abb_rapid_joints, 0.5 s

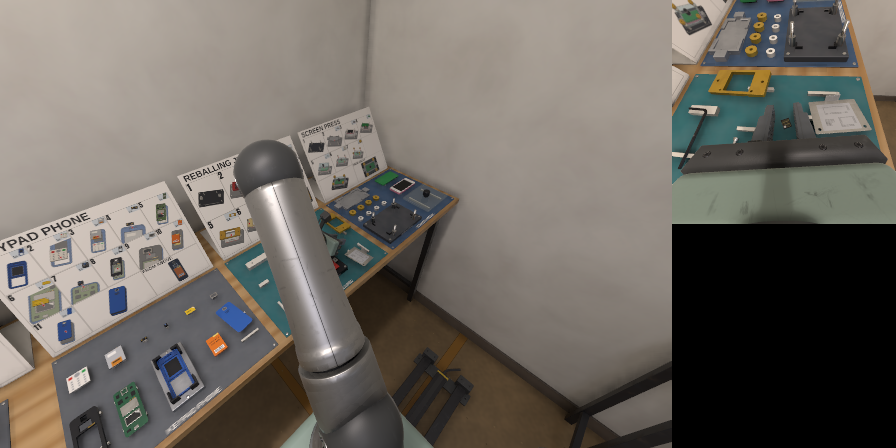R joints 14 43 -13 117 -106 39 -21, 469 -371 43, 11 -82 -57, -99 -14 0, 25. Torso joints 511. Base. Camera -7 93 706, 54 -51 -67, -69 -72 0
MoveAbsJ [14.3,43.1,-13.0,117.1,-105.9,38.9,-20.8], vmax, fine, tool0;
g_MoveTo 25.4;
Set_torso [510.5];
Set_base [0.0,0.0,0.0];

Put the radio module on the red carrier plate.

MoveAbsJ [20.7,41.0,-11.0,123.8,-137.8,38.1,-6.0], vmax, fine, tool0;
